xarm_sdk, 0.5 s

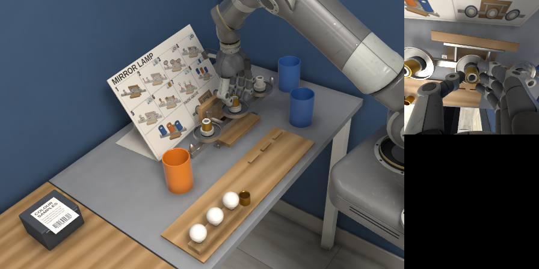R 645 -28 136, 1 -3 -100, 24 -97 4, 31, tips 0 -27 176, 30 21 177, 0 27 178, -30 21 177. Base. Camera -240 796 948, 62 -48 -62, -66 -74 -9
arm.set_servo_cartesian([645.5, -27.9, 135.9, 177.9, -0.3, 13.7])
arm.set_gripper_position(172)
arm.move_thumb(0.0, -26.8, 175.6)
arm.move_index(30.3, 21.0, 176.8)
arm.move_middle(0.0, 27.4, 178.5)
arm.move_ring(-30.3, 21.3, 177.2)
base.move(0.0, 0.0, 0.0)

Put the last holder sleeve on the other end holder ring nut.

arm.set_servo_cartesian([614.5, -25.3, 172.9, 178.0, 0.0, 25.6])
arm.set_gripper_position(228)
arm.move_thumb(0.0, -33.2, 175.7)
arm.move_index(30.3, 29.3, 177.8)
arm.move_middle(0.0, 31.0, 178.5)
arm.move_ring(-30.3, 29.6, 178.1)
base.move(-0.1, 0.0, 0.0)
